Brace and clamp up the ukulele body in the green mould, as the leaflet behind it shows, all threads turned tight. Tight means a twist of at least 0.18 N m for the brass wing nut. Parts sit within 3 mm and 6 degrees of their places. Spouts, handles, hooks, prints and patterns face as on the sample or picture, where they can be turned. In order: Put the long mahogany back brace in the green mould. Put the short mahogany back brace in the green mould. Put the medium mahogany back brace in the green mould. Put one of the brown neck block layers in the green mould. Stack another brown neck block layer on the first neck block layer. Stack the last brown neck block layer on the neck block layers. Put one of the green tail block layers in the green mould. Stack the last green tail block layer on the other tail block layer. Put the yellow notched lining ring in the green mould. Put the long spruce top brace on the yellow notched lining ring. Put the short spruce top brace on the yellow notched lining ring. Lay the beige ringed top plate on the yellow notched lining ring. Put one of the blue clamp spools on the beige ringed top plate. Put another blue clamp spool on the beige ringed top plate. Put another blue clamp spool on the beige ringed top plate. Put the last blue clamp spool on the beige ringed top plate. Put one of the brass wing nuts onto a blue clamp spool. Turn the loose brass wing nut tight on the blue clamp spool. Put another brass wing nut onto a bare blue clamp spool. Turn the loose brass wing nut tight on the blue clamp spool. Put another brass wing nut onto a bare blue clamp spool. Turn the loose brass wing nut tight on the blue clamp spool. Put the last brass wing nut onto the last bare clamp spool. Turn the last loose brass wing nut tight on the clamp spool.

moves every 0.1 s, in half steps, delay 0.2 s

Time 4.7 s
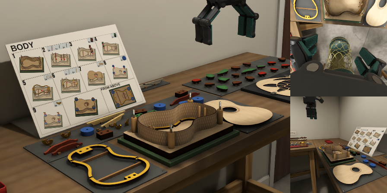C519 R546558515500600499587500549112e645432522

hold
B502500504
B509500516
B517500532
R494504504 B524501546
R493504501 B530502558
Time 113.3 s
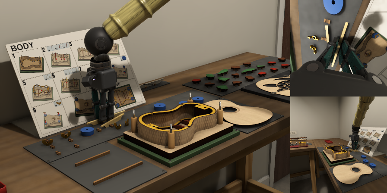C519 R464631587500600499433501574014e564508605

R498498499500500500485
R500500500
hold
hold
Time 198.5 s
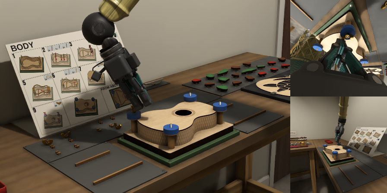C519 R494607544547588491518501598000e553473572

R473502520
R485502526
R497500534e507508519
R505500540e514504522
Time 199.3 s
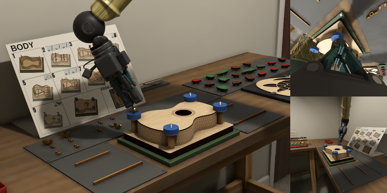C519 R488607553547588490518501598000e552477575

R541504488e516484503
R527504475e505490494
R502500463e490496484
R488500450e480500477
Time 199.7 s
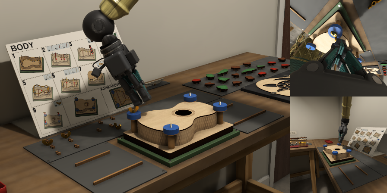C519 R495607553546588491518501598000e556474576

R484500446e479502474
R475500468e480510482
R466498497e482516491
R466500515e487516500
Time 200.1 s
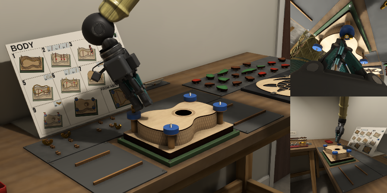C519 R494607544547588491518500598000e553474572

R475500519e494512504
R488490512e501502503
R497480505501500503534e510488502
R501484503502500514500
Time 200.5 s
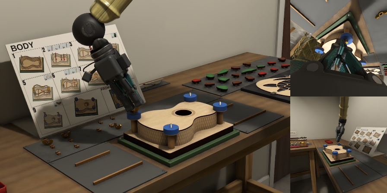C519 R488607546547588491518501598000e550477571

R502498505505500527500
R503506508507500532500
R505506509508500535500
R504504506505500536500
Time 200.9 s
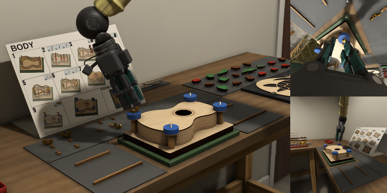C519 R488605547538592492518501598034e554472572

R504504506505500536500
R504508506505500531500
R502510505503500526500
R499514502504498515500e507490494
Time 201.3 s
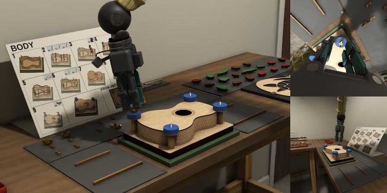C519 R488606549513599497518501598034e562462571

R502518501502500505500e496504498
R500512500
R500504500
hold
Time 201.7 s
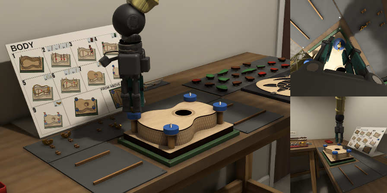C519 R489609549500600499518501598034e564460570

R501500498500500500466
hold
hold
hold
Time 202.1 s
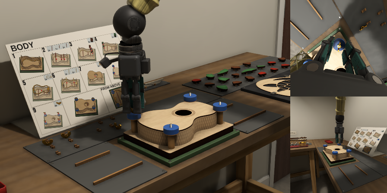C519 R489610550500600499518501598033e564460570

hold
hold
hold
hold
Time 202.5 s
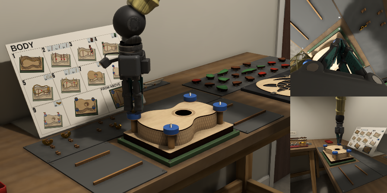C519 R489610550500600499518501598002e564460570

R499500497500544500500
R500500496500588500500
R500500496501606498500
R500500496501608498500e475476422
R502500496501606498500
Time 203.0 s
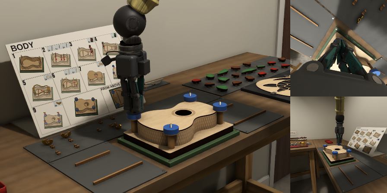C519 R489610550500600499556501583002e562457563

R502502496501602498500
R502502496501590498500
R502502496501576498500e484494450
R504502497499562497500
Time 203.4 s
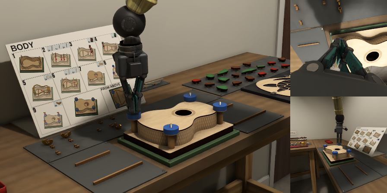C519 R489610550500600499598500520002e557452547

R504502497499548497500
R504502497501528498500
hold
hold
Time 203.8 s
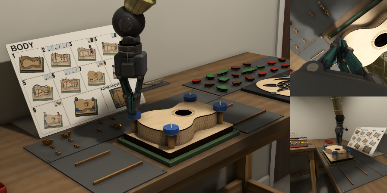C519 R488610550500600499598500480002e554451538

R500500500500500500500
hold
hold
hold
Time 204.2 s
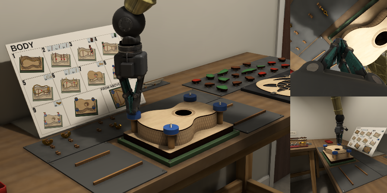C519 R488610550500600499598500478002e554451537

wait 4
R500500500500500500510
R500500500500500500507
hold
hold
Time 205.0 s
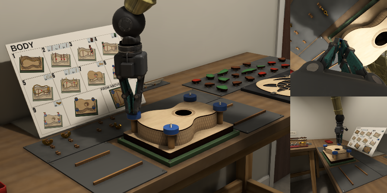C519 R488610550500600499598500479015e554451537

hold
R501492498500502500500
R504480497500502500506
R499470506500490500500
R488468521500470500500
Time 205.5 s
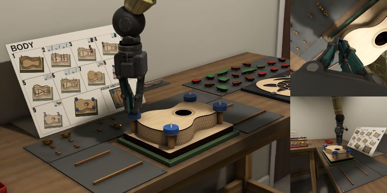C519 R488609550500600499598500478013e554451537

R477480538500454500500
R472502549500444500500
R470520550500440500500
R468526549502438501500e496542578
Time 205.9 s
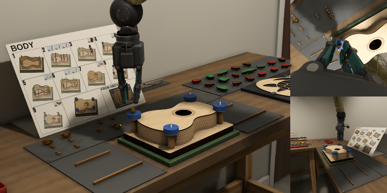C519 R486603554500600500600500497019e558449543

R471532548501438503500
R472540549501438503500
R474552545500444500500
R477566535500452500500
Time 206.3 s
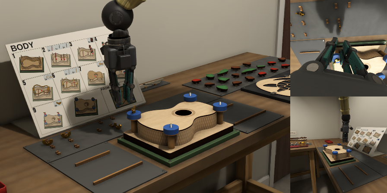C519 R480609565500600500591500542019e557459560

R484564524502468501500
R493546510
R499522502501498503500
hold
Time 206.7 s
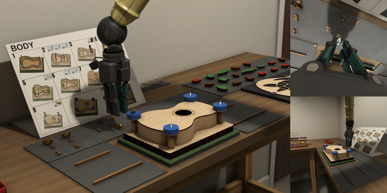C519 R475622573500600500570500571019e553472571

hold
hold
R501500498
hold
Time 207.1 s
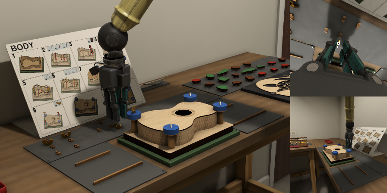C519 R475625573499600500570500572019e552473571

hold
hold
hold
hold
hold
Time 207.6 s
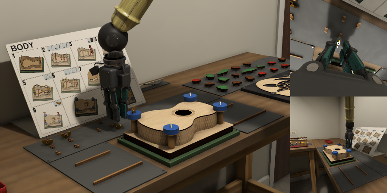C519 R475625573499600500570500572019e552473571

R500506500
R498514499
R498524499
R500528500
R500524500e491518505
R501516498e494512504
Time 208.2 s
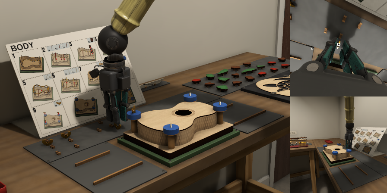C519 R475628573499600500570500572019e551475571

R501508498e496506503
hold
hold
R500500500500500500481
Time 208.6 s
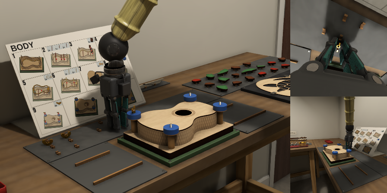C519 R475631573499600500570500572019e549478572

hold
hold
hold
hold
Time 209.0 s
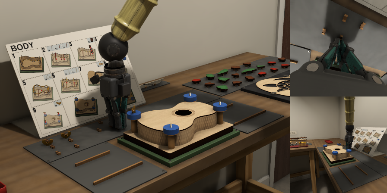C519 R475632573499600500570500572002e549478572

hold
R501484498
R505468498500496500500
R523450502500478500500
R546442506498460499500
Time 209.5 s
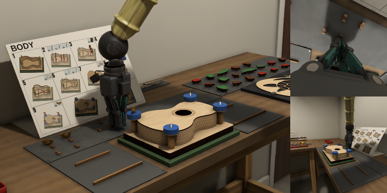C519 R475629573499600500569500572002e550477572

R565442513498446499500
R573452515501438498500e582466552
R574460511501434498500
R573466510501434498500
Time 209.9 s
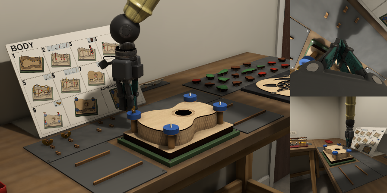C519 R486618575499600500543501590002e561468577

R574468513500434500500
R574470513498436499500
R574472513499436497500e589496556
R574474513501436498500e589498551
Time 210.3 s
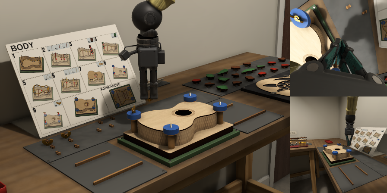C519 R502610577499600500495500600002e579463588

R574476513501434498500e590500549
R574478513500434500500e589504545
R572484512500436500500e588510542
R568492510501440498500e579516538
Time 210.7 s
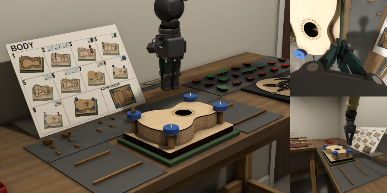C519 R518605580500600499448500586002e599462599

R549504508501456498500
R527514504499476497500
R509512500499490497500
hold
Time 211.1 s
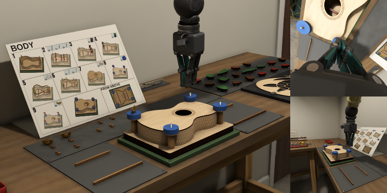C519 R531604582500600499420500560002e615465607

hold
hold
hold
hold
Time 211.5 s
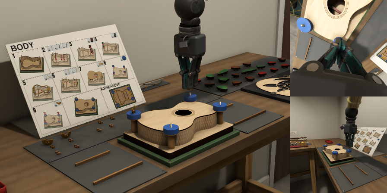C519 R531605582501600499419501558002e616466608

hold
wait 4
R501502498
R500506500
R498508499
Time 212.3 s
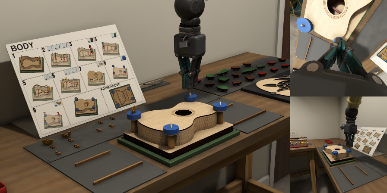C519 R531605582501600499419501558002e616466608

R498510499
R501510498
R501510498
R500508500
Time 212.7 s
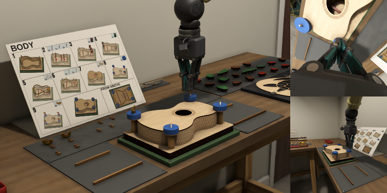C519 R531607582501600499419501558002e614466608

R500508500
R500506500
R500500500
hold
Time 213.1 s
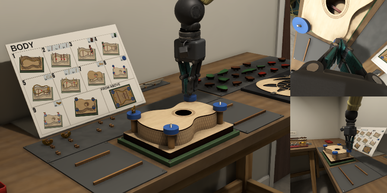C519 R531609582500600499419501558002e613467608

hold
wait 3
R500500500500544500500
R500500500500588500500
R499500497501606498500e462454449
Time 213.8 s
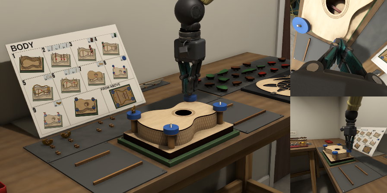C519 R531609582500600499419501558002e613467608

R499500497501610498500
R501500498501608498500
R501500498501608498500e449456436
R501502498501608498500
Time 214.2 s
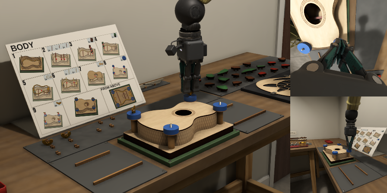C519 R531609582500600499477501597002e606458598

R502502496499606497500
R502502496499608497500
R502502496499600497510e453478436
R502502496499562497507
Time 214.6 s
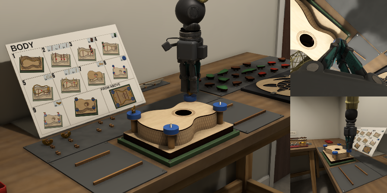C519 R531609582499600499554501584002e596449584

hold
R500500500501504498500
R500498500
R499484497
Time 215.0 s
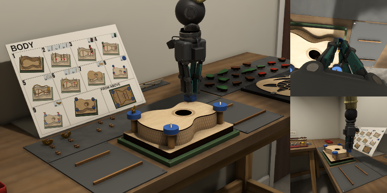C519 R531609582500600499587501550013e589446575

R501474498498498499487
R506478501489498495500
R510488502479500488500e552532578
R512496503472500484500
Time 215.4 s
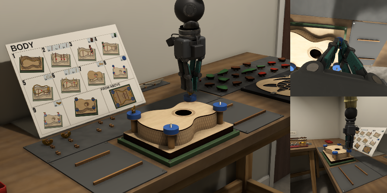C519 R531606582500600499587500550001e591444574

R512498503470500484500
R513494500468500483500
R513492500469500481500
R513494500471500482500
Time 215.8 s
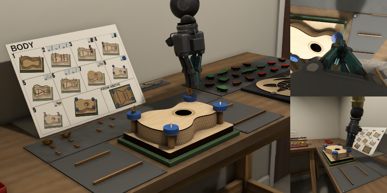C519 R534605583510598481587501550000e601453591

R511498501474500485500
R506508501484500492500e507536532
R504520497e496524518
R509516482e496506503
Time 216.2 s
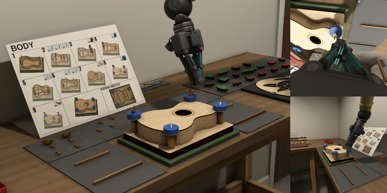C519 R536603583522589461587500550000e605463603

R511506468e498494495
R495498469
R472498476
R456502477
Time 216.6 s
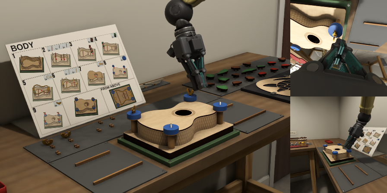C519 R538606579523588458587501550000e605465604

R453502478
R462500500
R475498524
R488500534
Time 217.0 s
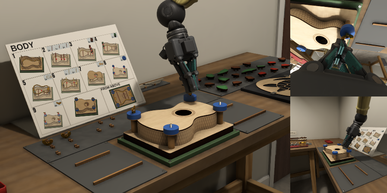C519 R530606575523588459587500550000e598466602

R497500534e511510514
R510500529e520506514
R524500525e525502512
R534500521
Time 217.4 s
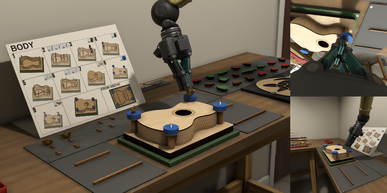C519 R527606580523588458587501550000e597468603

R537500515
R533502500
R524500483
R522502468501500498500
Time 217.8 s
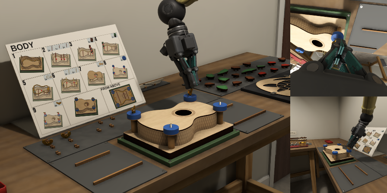C519 R533606585523588458587501550000e603468605

R519504460
R499504464
R473502474
R454500476e465510494
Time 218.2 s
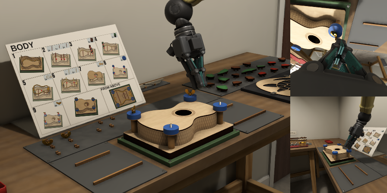C519 R538606580523588459587501549000e605465604

R451500477
R463500498
R475498524
R486500533
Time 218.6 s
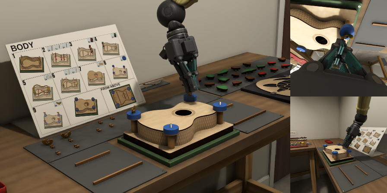C519 R531607575524588459587500549000e598466602

R495502533
R510502529
R525498527
R534498521
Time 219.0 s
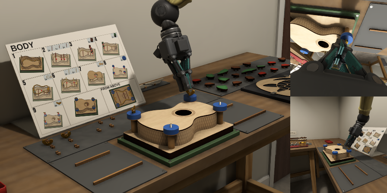C519 R527607580523588458587500549000e597468603

R538500514e532498511
R531502499
R525502485
R523502471
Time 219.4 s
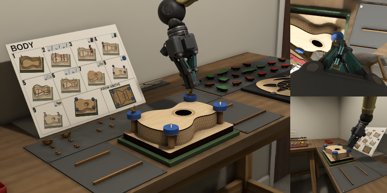C519 R533606585523588459587501549000e603468605

R519504460
R498504462
R475502473
R474500485
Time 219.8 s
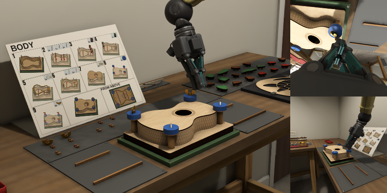C519 R538606580523588459587501549000e605465604

hold
hold
hold
R481500489
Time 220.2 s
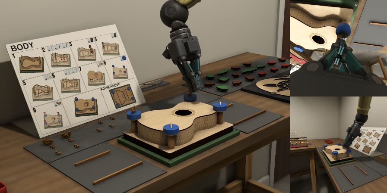C519 R534607576523588459587500549000e601465603

R462500482
R462500500e478512500
R475500524
R488500534
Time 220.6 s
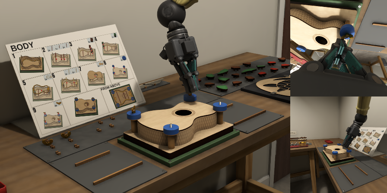C519 R531607575523588459587500550000e597466602

R497502534
R510502529
R524500525
R535498519
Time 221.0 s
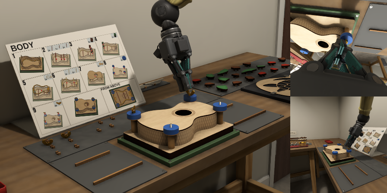C519 R527607580523588458587500549000e597468603

R538500514
R532502502
R523502484e517494501
R522502468
